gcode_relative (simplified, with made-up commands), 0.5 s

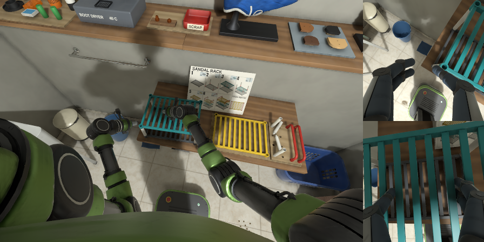R 603 130 154, 45 3 -89, -1 -100 -4, 113, tips 0 -65 145, 12 67 146, -12 63 146. L 454 366 214, 43 19 -88, 41 -91 0, 35, tips 0 27 145, 12 -25 147, -12 -25 146. Base. Camera 99 11 984, 48 7 -87, 15 -99 0

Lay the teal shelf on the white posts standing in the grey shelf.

T1 G91 G1 X-4.1 Y-0.5 Z37.5 A0.0 B0.0 C0.0 S113.9
T1 M100 (index) 0.0 -2.3 -0.1
T2 G91 G1 X8.7 Y-16.0 Z0.2 A-0.1 B0.1 C-1.0 S34.7
